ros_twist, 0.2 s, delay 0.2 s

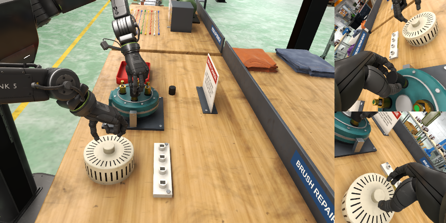R 507 -173 998, 0 0 -100, 82 58 0, 46, tips 12 10 104, 20 68 105, 6 69 105, -9 33 56, -18 32 50. L 508 69 1015, 1 1 -100, -68 73 0, 25, tips 16 -20 104, 22 -58 106, 3 -57 105, -9 -36 47, -18 -35 43. Base. Camera 731 -655 1435, -12 82 -56, 98 19 7

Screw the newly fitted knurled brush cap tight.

right_twist: {linear: {x: 0.000, y: 0.000, z: 0.000}, angular: {x: 0.00, y: 0.00, z: 0.00}}
right_gripper: {position: 0.046}
right_thumb: {thumb_x: 0.000, thumb_y: 0.000, thumb_z: 0.000}
right_index: {index_x: 0.000, index_y: 0.000, index_z: 0.000}
right_middle: {middle_x: 0.000, middle_y: 0.000, middle_z: 0.000}
right_ring: {ring_x: 0.000, ring_y: 0.000, ring_z: 0.000}
right_little: {little_x: 0.000, little_y: 0.000, little_z: 0.000}
left_twist: {linear: {x: 0.025, y: 0.051, z: 0.093}, angular: {x: -0.01, y: 0.01, z: 0.23}}
left_gripper: {position: 0.038}
left_thumb: {thumb_x: -0.011, thumb_y: 0.027, thumb_z: 0.000}
left_index: {index_x: -0.004, index_y: -0.045, index_z: -0.005}
left_middle: {middle_x: 0.001, middle_y: -0.039, middle_z: 0.000}
left_ring: {ring_x: 0.002, ring_y: 0.007, ring_z: 0.013}
left_little: {little_x: -0.002, little_y: 0.010, little_z: 0.009}
cmd_vel: {linear: {x: 0.000, y: 0.000}, angular: {z: 0.00}}
